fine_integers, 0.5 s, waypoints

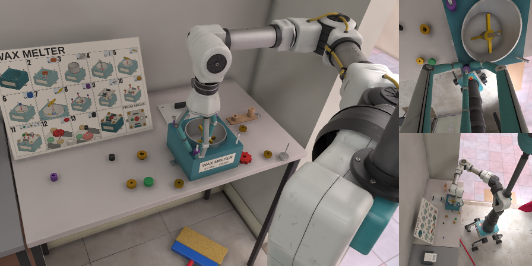R 417 -184 104, 0 0 -100, -88 -47 0, 23, tips 0 -17 199, 16 10 200, -16 10 199. Base. Camera 0 390 753, 45 -63 -64, -74 -66 13
41666,-18395,10397,26894,-16181,-31,2325,0,-1670,19929,1578,986,19959,-1610,963,19911,0,0,0

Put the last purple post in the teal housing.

42978,-16803,13182,27039,-16013,10,2867,0,-2029,19930,1721,1055,19957,-1770,1042,19910,4,-1,-1
